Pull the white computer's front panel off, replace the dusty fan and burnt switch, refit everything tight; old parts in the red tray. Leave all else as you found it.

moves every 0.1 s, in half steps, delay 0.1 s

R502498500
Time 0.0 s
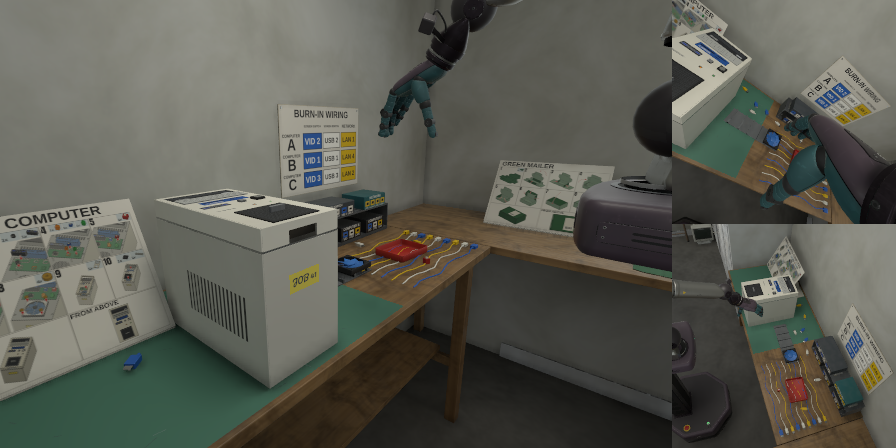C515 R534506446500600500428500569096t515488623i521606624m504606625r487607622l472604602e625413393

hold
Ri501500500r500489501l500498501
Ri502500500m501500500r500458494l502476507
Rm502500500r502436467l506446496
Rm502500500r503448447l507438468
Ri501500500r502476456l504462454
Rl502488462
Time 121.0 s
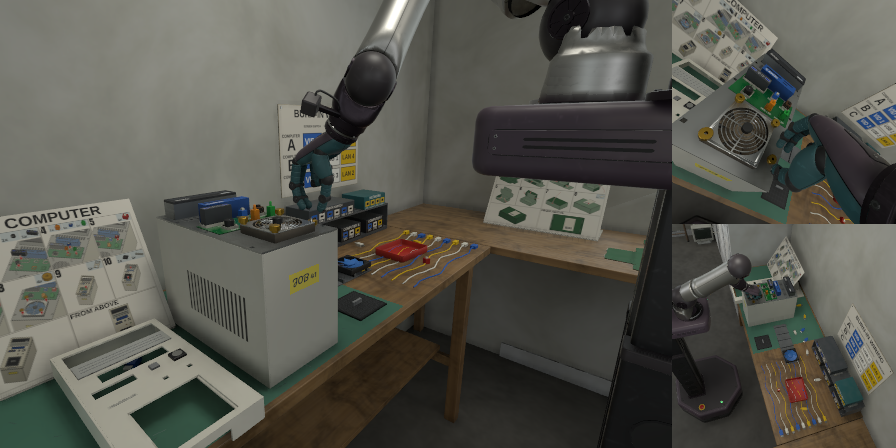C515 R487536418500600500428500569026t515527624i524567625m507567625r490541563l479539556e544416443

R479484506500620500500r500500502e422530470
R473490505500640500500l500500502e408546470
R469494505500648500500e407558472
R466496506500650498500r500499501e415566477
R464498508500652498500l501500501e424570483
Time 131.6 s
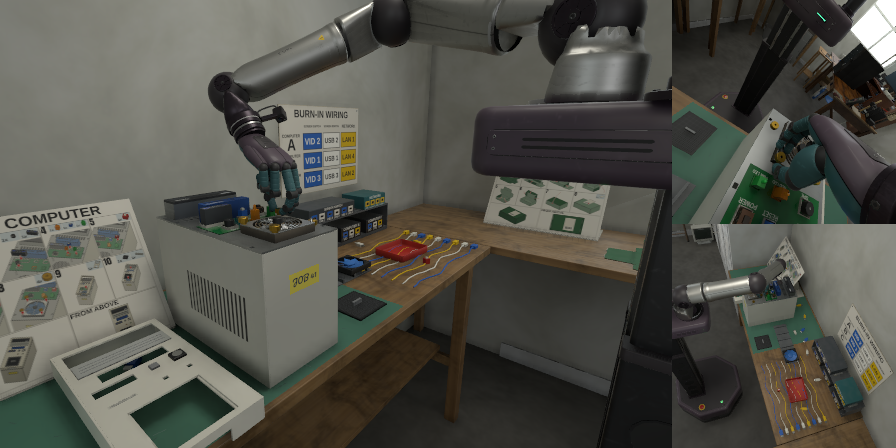C515 R471540423500600501568500426022t515529624i524566625m506565625r490540566l478539560e528453453

hold
R502498500500506502500
hold
hold
Rt500504500i500496500m500495500
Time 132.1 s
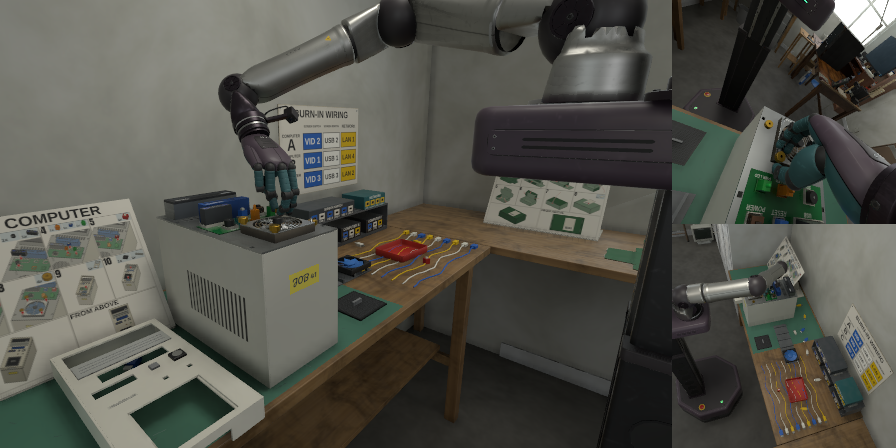C515 R471540423500600500562500421022t515529624i524566625m506565625r490540566l478539560e530452454

hold
Ri500496500m500495500
Rt500503500i500496500m500495500
Rt500503500i500496500m500495500
R504500501500494500500t500503500i500496500m500500499
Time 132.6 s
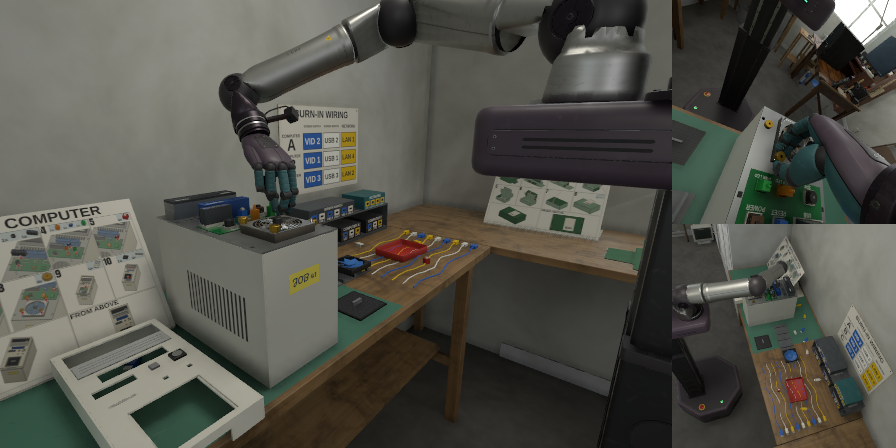C515 R471540423500600500562500421012t515533624i524560625m506559626r490540566l478539560e530452454

R502500500500470500500t500499500i500496500m500501499
R502500500500438500500i500495500
R502500498500398500500t500504499i499499499m500495499
R502498498500370500500t501510497i499497498m500493498r500501497l501501498
R500498498500352500500t501515495i498495497m500492497r500500497
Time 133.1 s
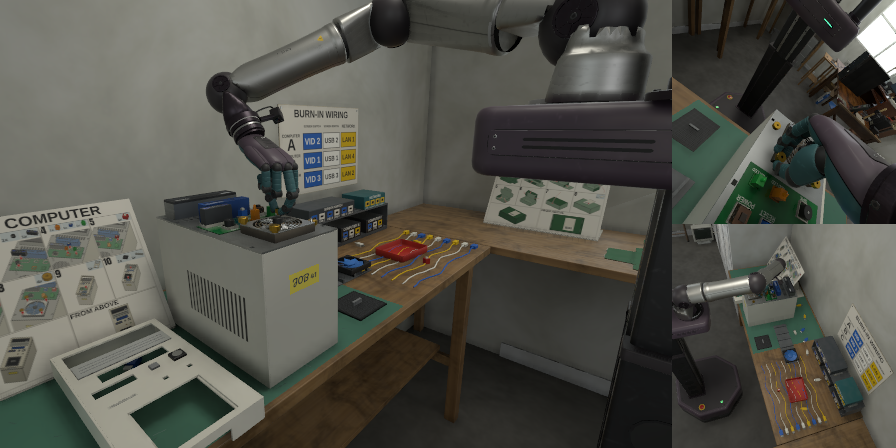C515 R471541423499600500590501455010t516533624i524557625m506559625r490540565l478539559e523453449

R502496498502344498500l501501497
R502496498502342498500r500500497l501500497
R504496499502340498500t499513496
R504496499502340498500t498513496r500500497l500500498e503452482
R504496499502340498500r500501497l500500498
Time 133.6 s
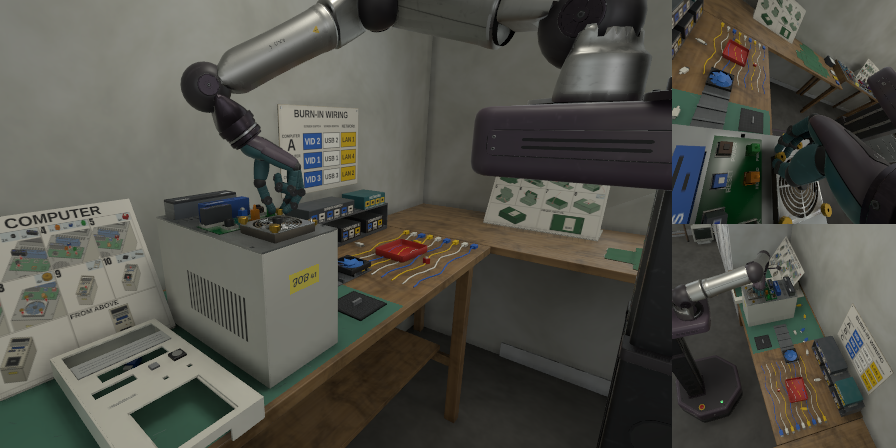C515 R470541423499600500583501556008t517534624i523557625m506558625r490540561l479540555e518446441

R504496501502340498500
R504496501502338498500r500501497l500501498
R506498501502338498500
R506498501502338500500e579440538
R506498501500340500500t498514495i500497499r500501498l500501498
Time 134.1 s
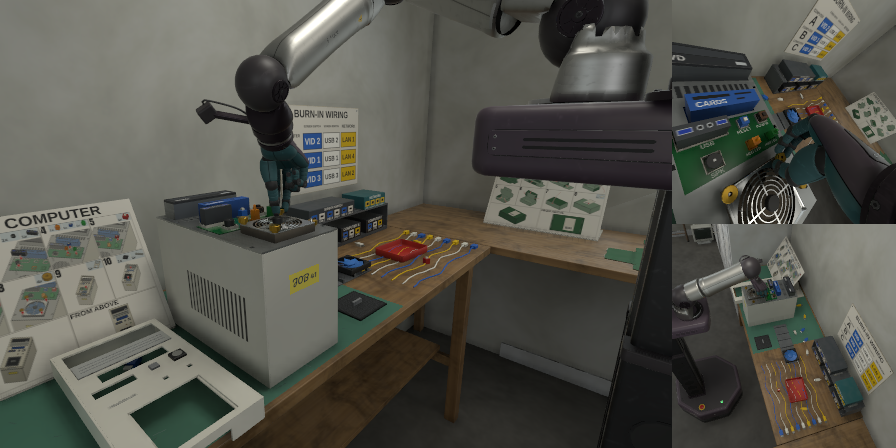C515 R470541423500600500489500599008t516534624i523556624m506557625r490541557l478541553e527434443

R506498501500340500500e608452553
R506498501500338500500
R508498501502338500500e616462545
R508498501502342500500e597460527
R506498501500346502500
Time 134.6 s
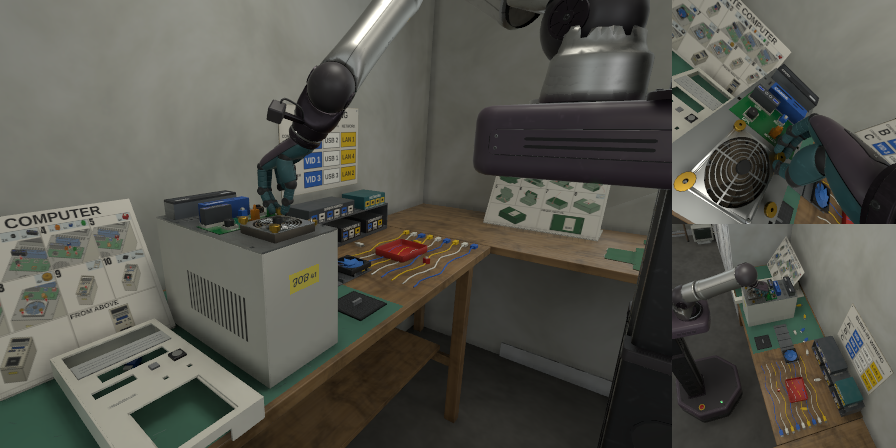C515 R471541423501600500407501537008t516534624i524556624m506556624r490542556l478541551e547426452

R504498501500348502500
R504496503498348502500
R502496502498350502500
R504496503498350500500
R504496503500348500500t498514495m500497499r500501500
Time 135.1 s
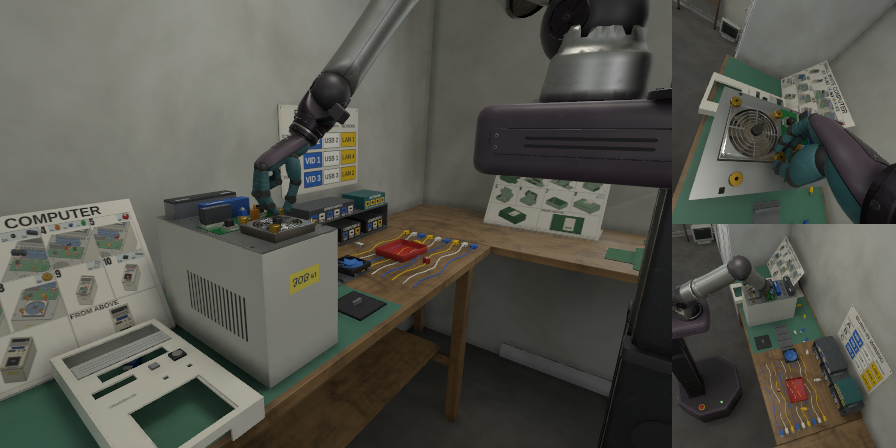C515 R471541423499600500420500441008t515533624i524557624m506556624r490542556l478541551e544418445

R504496503500344498500e425550487
R504496503500342498500
R504498501501340496500
R502498500501340496500
R502498500501340496500e407562453
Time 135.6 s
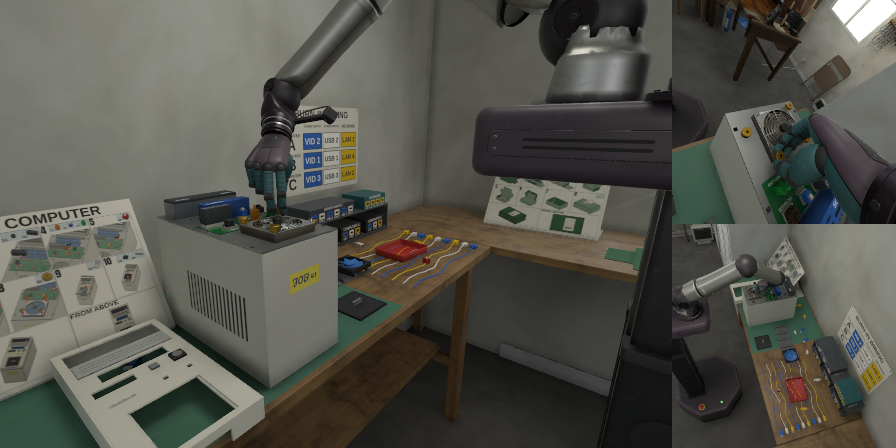C515 R471540423499600500513500401008t514535623i524558625m507557625r490543556l478541551e529429442

R502496500500340498500
R502496500502344498500
R502496500502358498500m499494498
R502496500503378496500
R502496500501414496500
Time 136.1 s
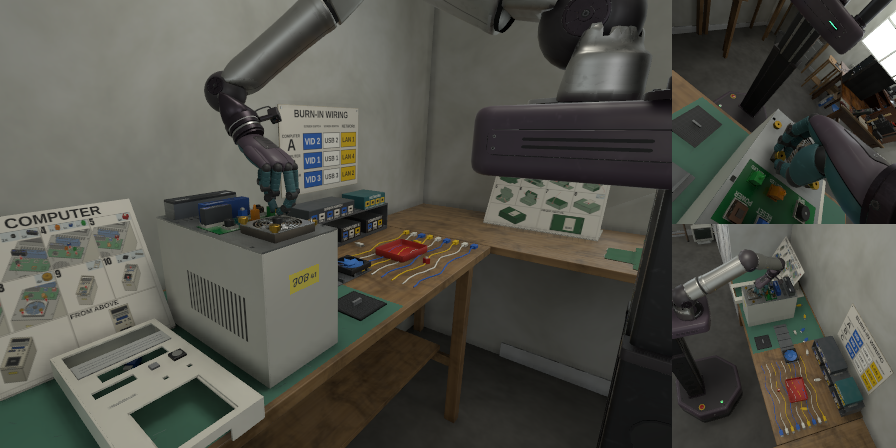C515 R471540423499600500591501458008t514535623i524558625m506558625r490543556l478541551e515436431

hold
Rt500508498i499497499m500496498
hold
hold
hold
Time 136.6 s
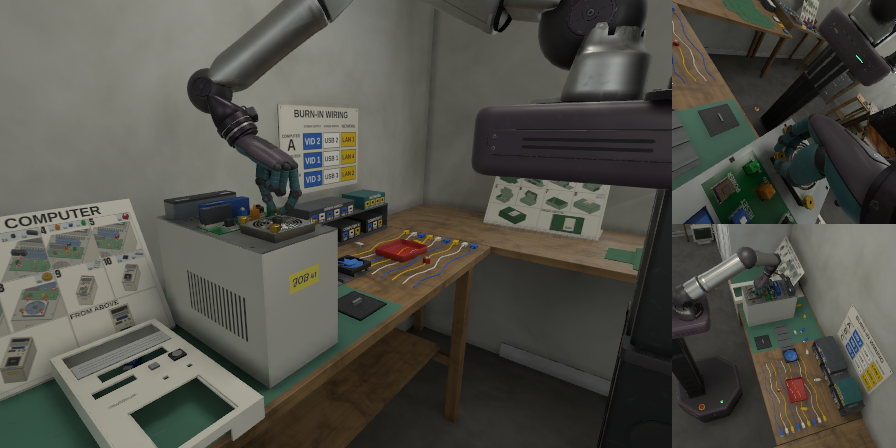C515 R470540423500600500598500478008t514535624i524558625m506558625r490543556l478541551e513436429

Rt500504499i499498500m500497499
R504498501500506502500t500501500i500499500m500499500
R504498501500530502500t500498500i500502500m500502500
R504498501500562502500t500496500i500504500m500504500
R504496501500600500500t500496500i500505500m500505500
R504494501500630500500t500497500
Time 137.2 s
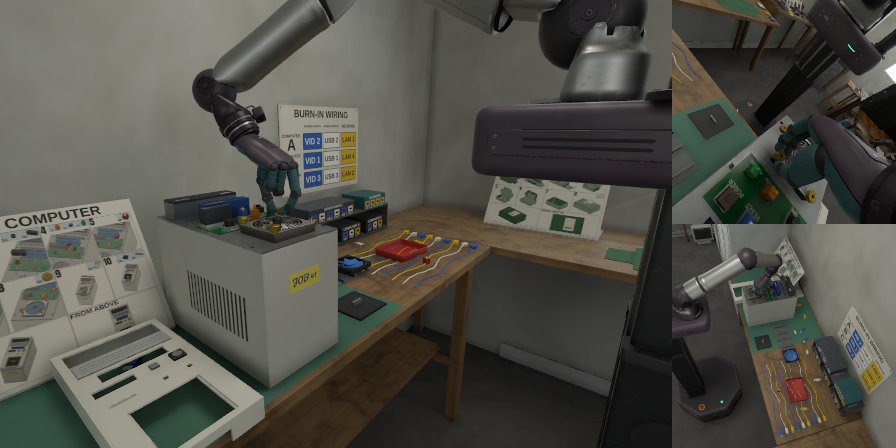C515 R471540423500600500588501453016t514531624i524562625m506562625r490543556l478541551e515436432

R504490501500648500500i500502500m500503500r500498502l500499501
R504490501498656502500t501499500i500501500r500498506l501498505e578452552
R504490501498660502500t501499500i500501500r500500505l500499504
R504492501498662502500t501498500m501501500r500499503l501499503
R504494503498662502500r500500502l500500502
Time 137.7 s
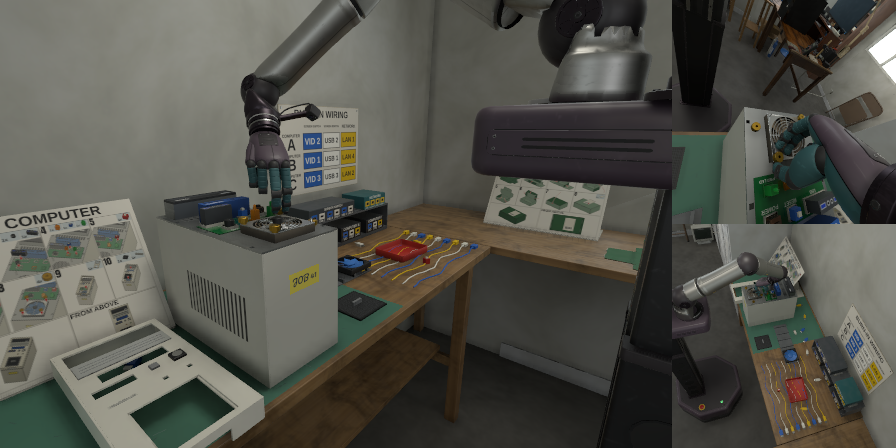C515 R471539423500600501506501400021t514529624i524565625m506565625r490541561l478540555e530427441

R506496503498660502500
R506498503498658502500r500500502l500500502
R506500501500654502500r500500502
R506500501500650500500l500500502
R510500502500646500500r500500502
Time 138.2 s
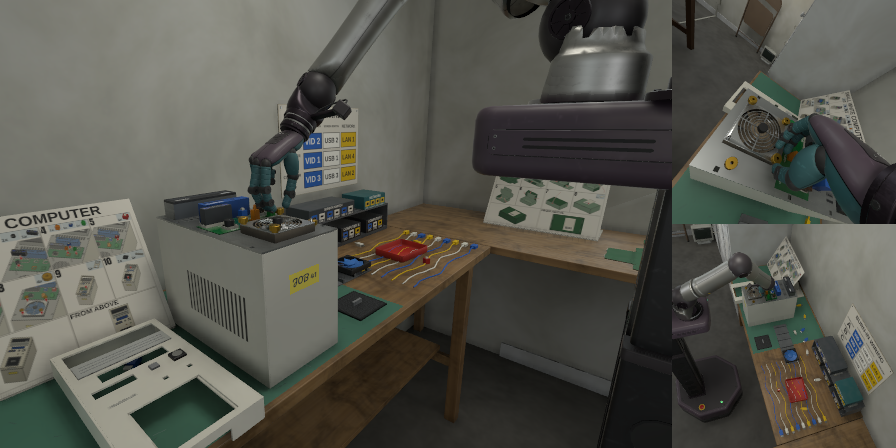C515 R470539423499600500416499446022t515528624i524565625m507565625r490541564l478539558e545417444

R512500502500648498500e545526546
R512500502500652500500r500500502l501500501e511542541
R508498499502656500500e467542517
R506496499502658500500e428540492
R505496497502658500500
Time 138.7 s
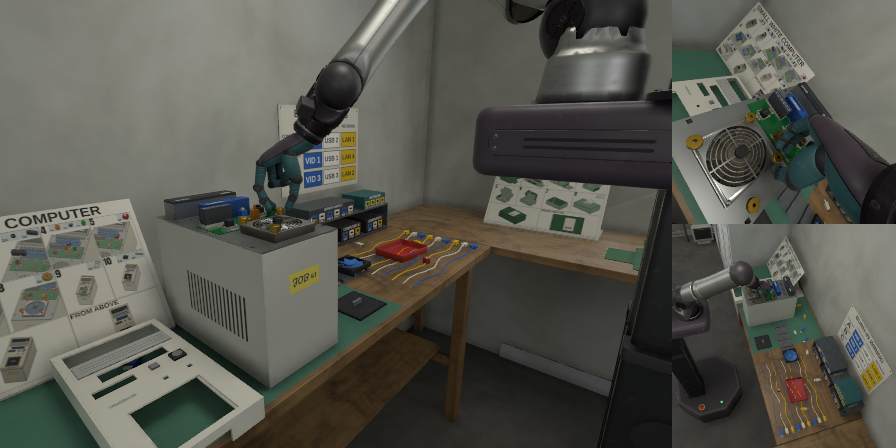C515 R470539423500600499410500544022t515528624i524565625m507565625r490541566l479539559e546423450

R507496497502660500500r500499500
R507498495504660499500e387548450
R505498495504660499500
R505498495502660498500
R505498495500660498500
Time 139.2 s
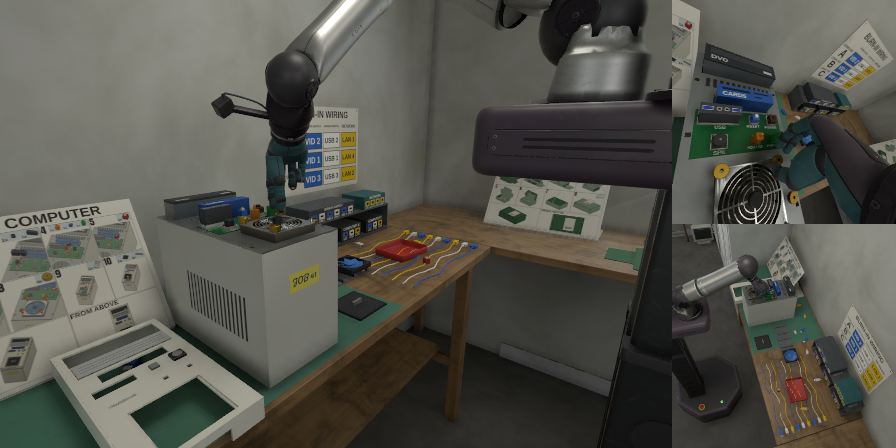C515 R470539423498600499497501600022t515528624i524565625m507565625r490540566l479539559e526431441

R505498495500660498500
R505498495500660498500
R505498495500660498500e465568500
R503498496498660498500
R502500498498660498500
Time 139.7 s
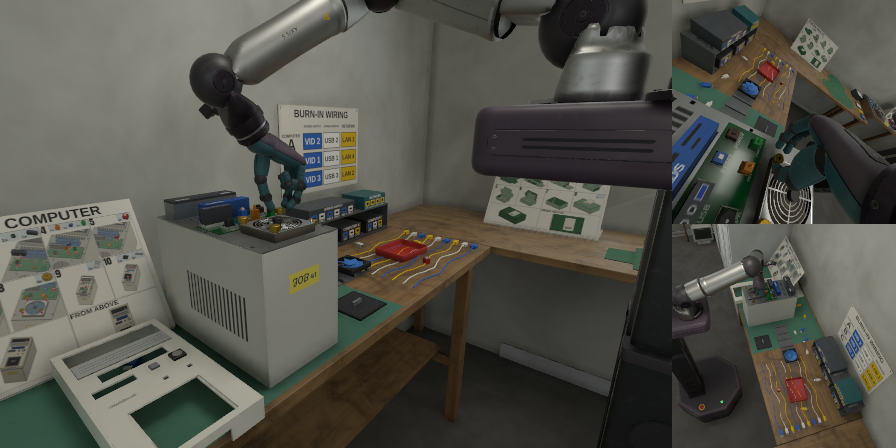C515 R471539423499600501587501549022t515528624i524565625m507565625r490540566l479539559e517443439

R502502500498660500500
R502504500498660500500e535546555
R502506500498656500500
R504504501498642500500
R504504501498620500500
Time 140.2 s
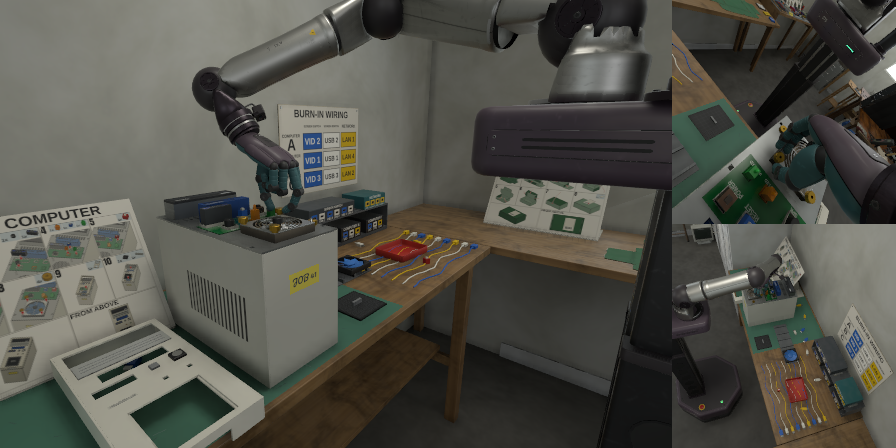C515 R471540423500600501585501448022t515528624i524565625m507565625r490540566l479539559e524451449

R504502501498582500500
R502500498
hold
hold
hold
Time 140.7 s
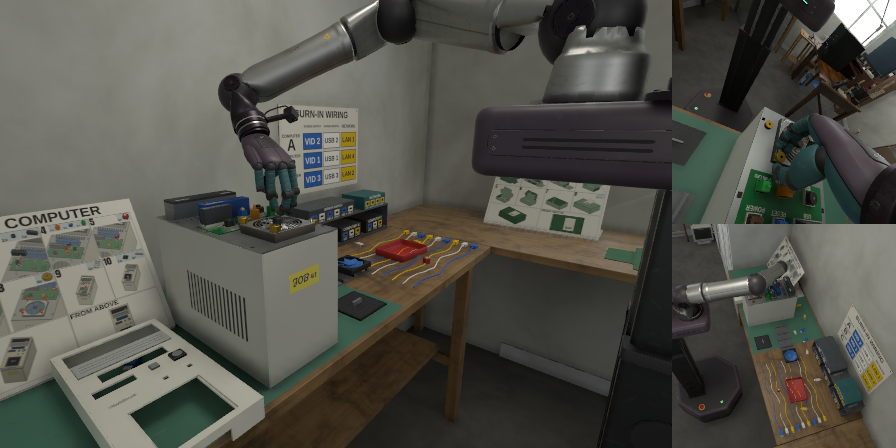C515 R471540423500600500562500421022t515528624i524565625m507565625r490540566l479539559e529451454

hold
Rt500504501i499495500m500495500
hold
Rt500504500i500495500m500495500
Rt500506500i500495500m500495500
Ri500495500m500495500
